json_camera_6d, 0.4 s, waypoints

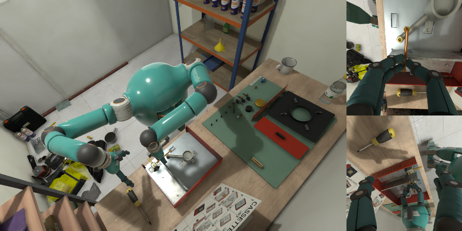R -203 237 805, 38 44 81, -32 -76 56, 126, tips 0 -75 145, 12 74 147, -12 74 147. L -64 216 903, 14 53 84, 65 59 -48, 0, tips 0 10 145, 12 -7 146, -12 -7 146. Base. Camera 972, -13 -54 -83
{"right": {"position": [-0.203, 0.237, 0.805], "rotation": [-0.869, 0.474, 0.144, -0.322, -0.762, 0.562], "gripper": 0.126, "thumb": [0.000, -0.075, 0.145], "index": [0.012, 0.074, 0.147], "middle": [-0.012, 0.074, 0.147]}, "left": {"position": [-0.064, 0.216, 0.903], "rotation": [0.749, -0.608, 0.264, 0.648, 0.589, -0.483], "gripper": 0.000, "thumb": [0.000, 0.010, 0.145], "index": [0.012, -0.007, 0.146], "middle": [-0.012, -0.007, 0.146]}, "base": [0.000, 0.000, 0.000]}

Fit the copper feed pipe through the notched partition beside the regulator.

{"right": {"position": [-0.203, 0.237, 0.805], "rotation": [-0.868, 0.474, 0.145, -0.323, -0.762, 0.562], "gripper": 0.126, "thumb": [0.000, -0.076, 0.145], "index": [0.012, 0.074, 0.146], "middle": [-0.012, 0.074, 0.146]}, "left": {"position": [-0.088, 0.226, 0.911], "rotation": [0.750, -0.605, 0.268, 0.647, 0.589, -0.484], "gripper": 0.000, "thumb": [0.000, -0.004, 0.138], "index": [0.012, 0.004, 0.141], "middle": [-0.012, 0.004, 0.141]}, "base": [0.000, 0.000, 0.000]}
